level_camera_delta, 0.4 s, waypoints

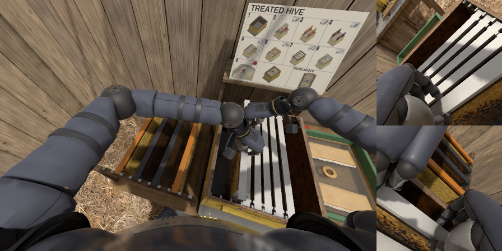R 260 491 354, 4 99 12, -95 0 30, 8, tips 14 32 123, 15 65 124, 6 45 63, -10 43 56, -22 42 51. L 219 489 222, 3 99 11, -96 0 29, 9, tips 16 -30 124, 16 -63 125, 7 -45 62, -10 -43 56, -22 -42 51. Base. Head 0 54. Camera 806, 0 81 58, 100 0 0

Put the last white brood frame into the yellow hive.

R499532497500500500492t506538481i508460478m500500500r500499500l500500500 L499531502501500500491t503460479i508540477m500501501r500500500l500500500 B500500500
